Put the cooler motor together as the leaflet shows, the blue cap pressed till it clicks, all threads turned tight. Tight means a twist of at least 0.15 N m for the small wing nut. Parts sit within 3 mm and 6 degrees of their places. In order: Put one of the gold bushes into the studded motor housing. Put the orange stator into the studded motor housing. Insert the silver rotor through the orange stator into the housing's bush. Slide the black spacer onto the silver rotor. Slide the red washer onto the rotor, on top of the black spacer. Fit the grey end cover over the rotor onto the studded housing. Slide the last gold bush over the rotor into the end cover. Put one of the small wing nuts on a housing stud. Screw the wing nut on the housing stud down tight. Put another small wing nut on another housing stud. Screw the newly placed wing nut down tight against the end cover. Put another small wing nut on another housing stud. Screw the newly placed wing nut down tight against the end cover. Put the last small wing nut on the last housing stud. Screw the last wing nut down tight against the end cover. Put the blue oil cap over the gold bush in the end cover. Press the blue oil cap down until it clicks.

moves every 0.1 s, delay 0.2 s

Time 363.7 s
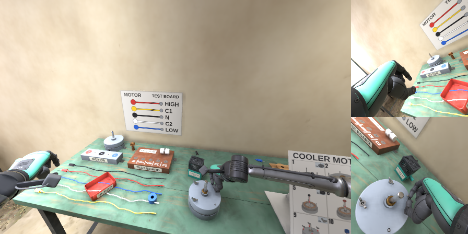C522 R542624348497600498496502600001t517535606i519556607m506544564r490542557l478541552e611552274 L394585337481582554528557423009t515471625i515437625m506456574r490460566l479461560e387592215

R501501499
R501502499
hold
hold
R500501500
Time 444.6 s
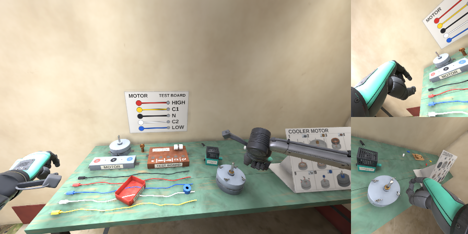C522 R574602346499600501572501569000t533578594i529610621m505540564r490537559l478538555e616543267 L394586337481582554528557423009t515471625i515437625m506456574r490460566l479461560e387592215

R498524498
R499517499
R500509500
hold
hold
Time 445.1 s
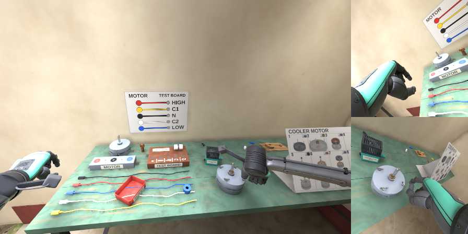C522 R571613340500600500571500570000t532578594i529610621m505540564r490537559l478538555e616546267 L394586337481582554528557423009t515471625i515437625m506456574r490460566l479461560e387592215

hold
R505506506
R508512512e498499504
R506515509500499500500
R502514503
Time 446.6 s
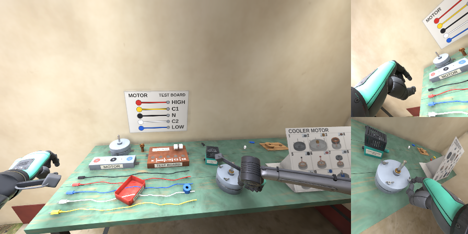C522 R569620340500600500571500570000t532578594i526613620m505540564r490537559l478538555e614547270 L394585337481582554528557423009t515471625i515437625m506456574r490460566l479461560e387592215

R508489512i504498501
R517496519i503501499
R514506515i500502499
R506512505
R505509495e502498497
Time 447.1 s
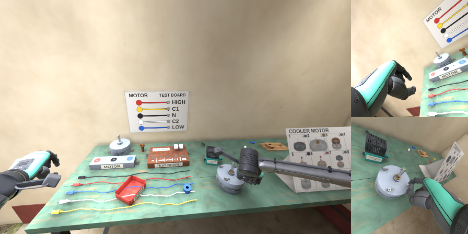C522 R570616345500600500571500571000t532578594i530607623m505540564r490537559l478538555e614546271 L394585337481582554528557423009t515471625i515437625m506456574r490460566l479461560e387592215

R507503489e506497491
R504500485
R499500484
R492500488
R486500492i498497501
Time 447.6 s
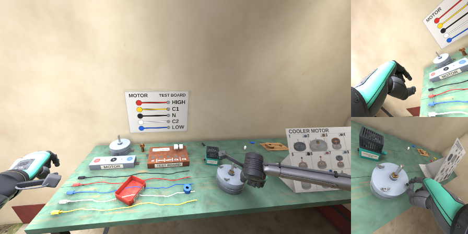C522 R573620343500600500570500571000t532578594i530611621m505540564r490537559l478538555e616546268 L394586337481582554528557423009t515471625i515437625m506456574r490460566l479461560e387592215

R484500499
R485499505i499495502
R490493505i501495502
R496487505i502495502
R508489512i503498500
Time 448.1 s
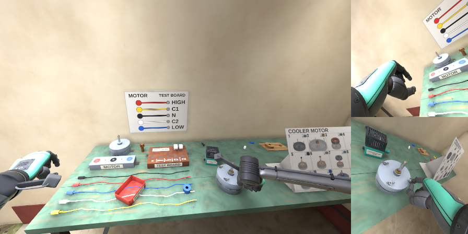C522 R568620340500600500571500570000t532578594i525612620m505540564r490537559l478538555e614547271 L394586337481582554528557423009t515471625i515437625m506456574r490460566l479461560e387592215

R517496520i504501499
R514506515i502502499
R506512505i501503499
R505509495i500502500
R507503489
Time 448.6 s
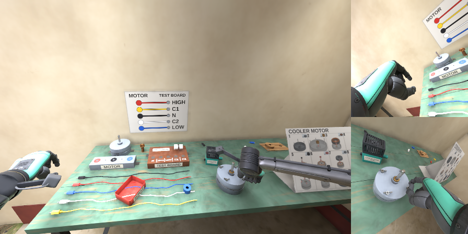C522 R571618346500600500571500571000t532578594i529608622m505540564r490537559l478538555e614546271 L394586337481582554528557423009t515471625i515437625m506456574r490460566l479461560e387592215

R504500485
R499500484i498499500
R492500487
R486500492i498497501e496498506
R484500500i498496502e492497512
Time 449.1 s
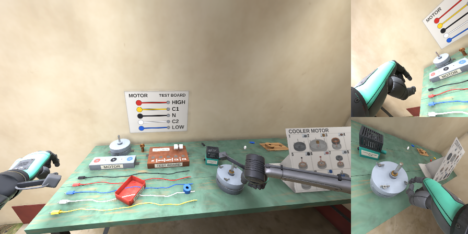C522 R573620341500600500570500571000t532578594i530613620m505540564r490537559l478538555e616547267 L394586337481582554528557423009t515471625i515437625m506456574r490460566l479461560e387592215

R485499505
R490493505i501494502
R495487503i502495502
R498489502i502497501
Ri503501500
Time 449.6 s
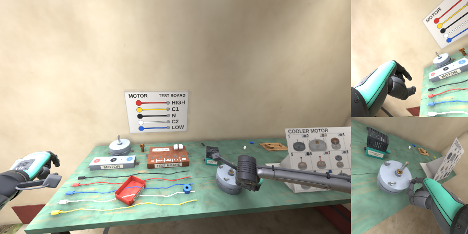C522 R567619340500600500571500570000t532578594i525609622m505540564r490537559l478538555e613547271 L394586337481582554528557423009t515471625i515437625m506456574r490460566l479461560e387592215

Ri502502499
hold
R502499501i500502499
R506499505
R509500510
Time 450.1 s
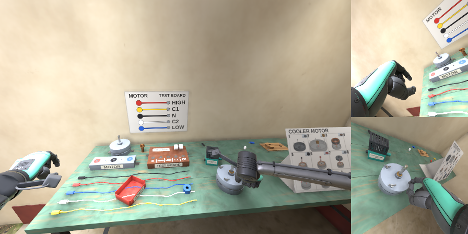C522 R566617341500600500571500571000t532578594i529609622m505540564r490537559l478538555e614546271 L394586337481582554528557423009t515471625i515437625m506456574r490460566l479461560e387592215

R511500513
R511501513
R507507508
R503512502
R505509494
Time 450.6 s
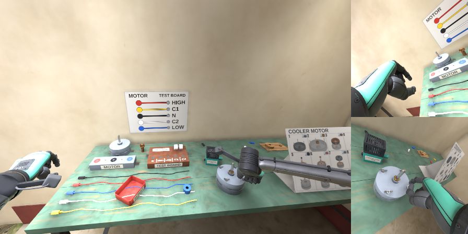C522 R571617346500600500571500571000t532578594i529610621m505540564r490537559l478538555e614546271 L394586337481582554528557423009t515471625i515437625m506456574r490460566l479461560e387592215

R507502489
R504500486
R499500484
R492500487i499498501
R486500492i498496502e496498506
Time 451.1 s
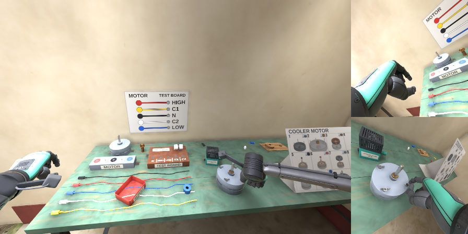C522 R573620343500600500570500571000t532578594i530612620m505540564r490537559l478538555e616547268 L394586337481582554528557423009t515471625i515437625m506456574r490460566l479461560e387592215

R484500499e492497512
R485499505i500494503
R490493505i501494502
R496487505
R507489512
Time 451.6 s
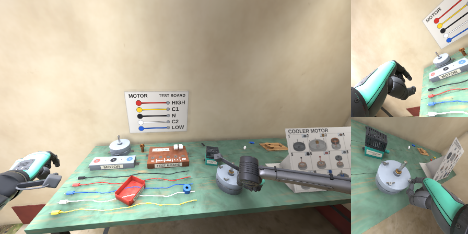C522 R568620340500600500571500570000t532578594i525613621m505540564r490537559l478538555e614547271 L394586337481582554528557423009t515471625i515437625m506456574r490460566l479461560e387592215

R517497519i503498500
R514506515i501501500
R506512505i501502499
R505509495i500502499
R507503489
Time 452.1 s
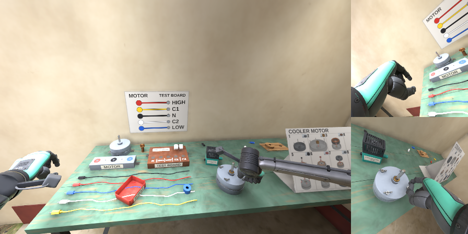C522 R572618346500600500571500571000t532578594i529607622m505540564r490537559l478538555e614546271 L394586337481582554528557423009t515471625i515437625m506456574r490460566l479461560e387592215

R504499486
R499499485
R492500487i498499501
R486500492
R484500499i498497502
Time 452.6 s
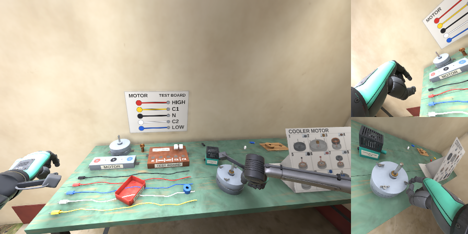C522 R573620341500600500570500571000t532578594i530612620m505540564r490537559l478538555e616547267 L394586337481582554528557423009t515471625i515437625m506456574r490460566l479461560e387592215

R485499505i499495502e491498513
R490493505i500494503e495494508
R496487504i501495502
R507489512i502495502
R516496520i503498500
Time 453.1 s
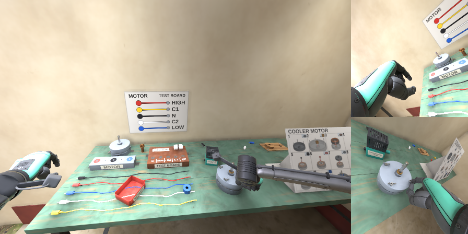C522 R567620341500600500571500570000t532578594i525612621m505540564r490537559l478538555e613547271 L394586337481582554528557423009t515471625i515437625m506456574r490460566l479461560e387592215

R514507515i502501499
R507513505i501503499
R505509495
R506502489
R504500485
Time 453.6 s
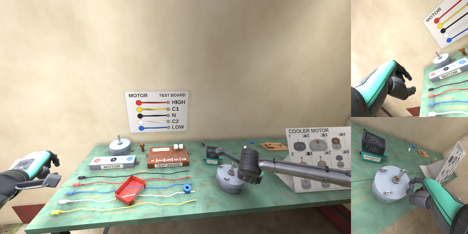C522 R572620346500600500571500571000t532578594i529609622m505540564r490537559l478538555e613547271 L394585337481582554528557423009t515471625i515437625m506456574r490460566l479461560e387592215

R499500484
R492500488i499499500
R486500493
R484500499i499496501
R485498504i499494502
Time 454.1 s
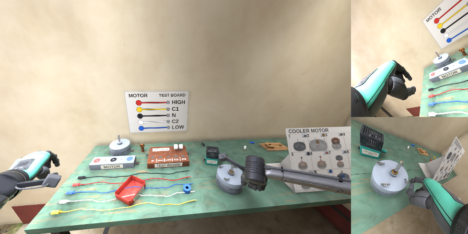C522 R572620340500600500571500571000t532578594i529614620m505540564r490537559l478538555e616547267 L394585337481582554528557423009t515471625i515437625m506456574r490460566l479461560e387592215

R490492505i501494502
R495488503i502495502e498492503
R498490501i503495502e500494500
R499495500i502498501
R500499500i501501500
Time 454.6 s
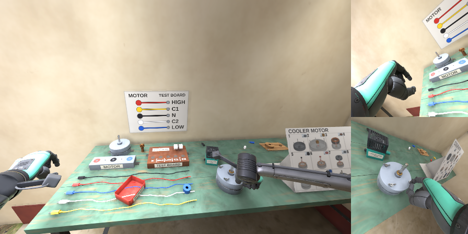C522 R567618341500600500571500570000t532578594i527609621m505540564r490537559l478538555e613546271 L394585337481582554528557423009t515471625i515437625m506456574r490460566l479461560e387592215

Ri500502499
Ri500502499
hold
R505500506
R515500516
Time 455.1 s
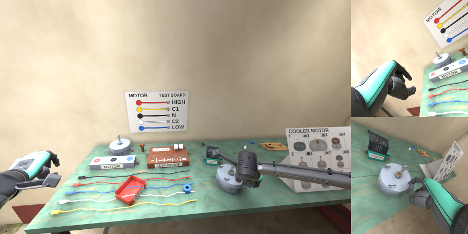C522 R567617341500600500571500571000t532578594i529609621m505540564r490537559l478538555e614546271 L394585337481582554528557423009t515471625i515437625m506456574r490460566l479461560e387592215

R517504517
R509510509
R504511499
R506506492
R506501487
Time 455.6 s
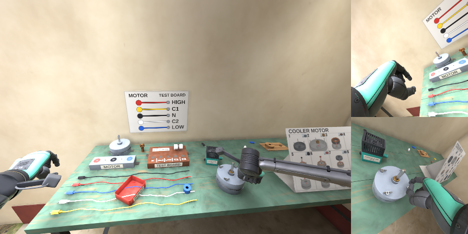C522 R572619346500600500571500571000t532578594i529610621m505540564r490537559l478538555e613546271 L394585337481582554528557423009t515471625i515437625m506456574r490460566l479461560e387592215

R502500484
R496500485i498499501
R489500489
R485500496i498496502
R483500503
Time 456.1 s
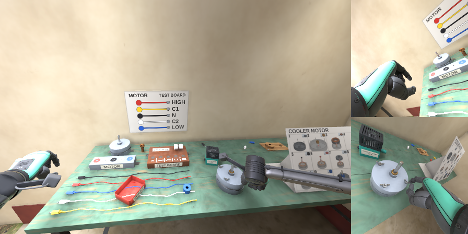C522 R573620340500600500570500571000t532578594i530613620m505540564r490537559l478538555e616547267 L394585337481582554528557423009t515471625i515437625m506456574r490460566l479461560e387592215

R487496506i500494502
R492489504i501494502e497493505
R502487508i502495502
R514492517i503499501
R517502519i503501500
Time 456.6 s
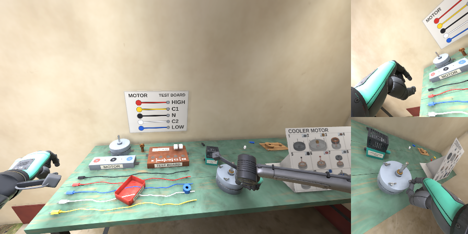C522 R567619340500600500571500570000t532578594i525608622m505540564r490537559l478538555e613546271 L394585337481582554528557423009t515471625i515437625m506456574r490460566l479461560e387592215

R510511510i502502499
R505511499i501502499
R506505492i500502499
R506501487
R502500484
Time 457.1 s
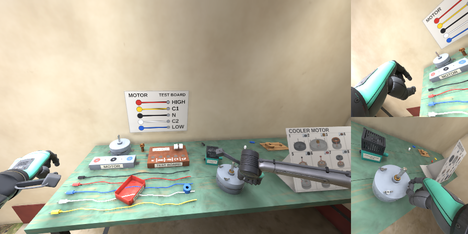C522 R572620346500600500571500571000t532578594i529609622m505540564r490537559l478538555e614546270 L394585336481582554528557423009t515471625i515437625m506456574r490460566l479461560e387592215

R495500485
R488500489
R485500496i498496501
R484500503i499495502
R488496506i500494502
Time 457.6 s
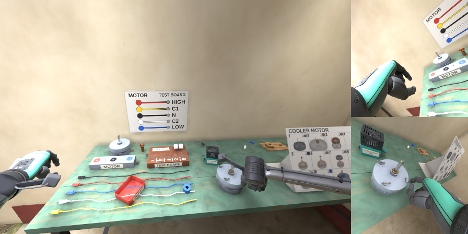C522 R571620339500600500571500571000t532578594i529613620m505540564r490537559l478538555e616547267 L394585337481582554528557423009t515471625i515437625m506456574r490460566l479461560e387592215

R493489504
R503487508
R514492517i503501500e501495498
R517502518i501502499e500497500
R509510510i501502499
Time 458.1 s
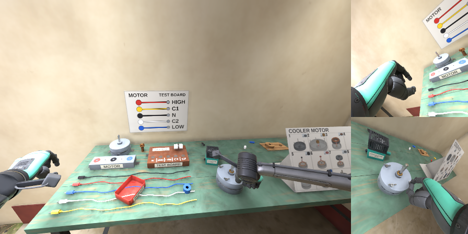C522 R567617342500600500571500571000t532578594i527607622m505540564r490537559l478538555e614546271 L394585337481582554528557423009t515471625i515437625m506456574r490460566l479461560e387592215

R505512500
R506504493i500501500
R506501487
R502500484
R496500485
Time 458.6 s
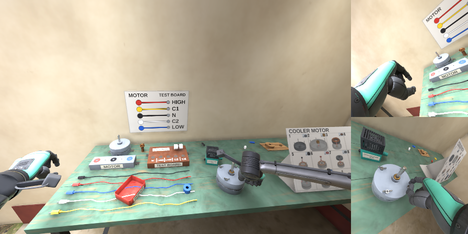C522 R573620345500600500570500571000t532578594i530610621m505540564r490537559l478538555e615547269 L394586336481582554528557423009t515471625i515437625m506456574r490460566l479461560e387592215

R489500489
R485500496i498496502
R483500503
R487496506i500494502
R492489504i502495502
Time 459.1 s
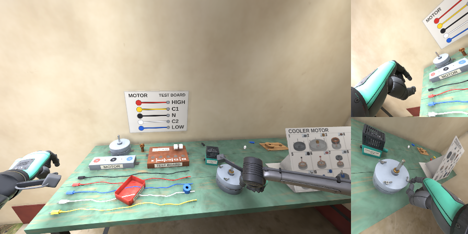C522 R570621339500600500571500571000t532578594i528613620m505540564r490537559l478538555e615547268 L394585337481582554528557423009t515471625i515437625m506456574r490460566l479461560e387592215

R497487502i502496501
Ri503500500
Ri503502499
Ri502503499
hold
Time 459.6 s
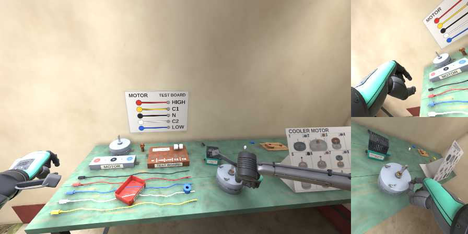C522 R567617341500600500571500571000t532578594i527607622m505540564r490537559l478538555e614547271 L394585337481582554528557423009t515471625i515437625m506456574r490460566l479461560e387592215

hold
R510499511
R518500520e500497500
R514507515e499499501
R506512505e499502501
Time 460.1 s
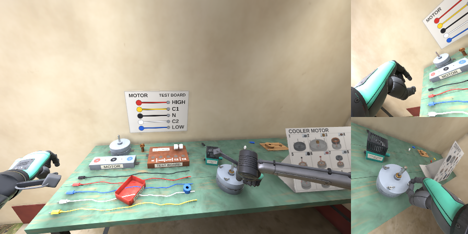C522 R569617344500600500571500571000t532578594i529610621m505540564r490537559l478538555e614547271 L394585337481582554528557423009t515471625i515437625m506456574r490460566l479461560e387592215

R505510495e503502496
R506503489
R504499485
R499499484i498499500
R492500487
